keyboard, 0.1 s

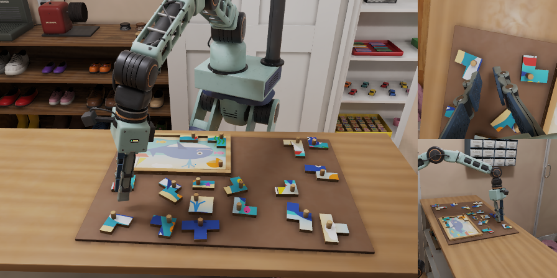R -198 540 644, -21 97 -8, -38 -1 93, 24. Base. Camera 618, 0 54 84, 100 0 0

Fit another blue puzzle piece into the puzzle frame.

> a4 f3 s9 e4
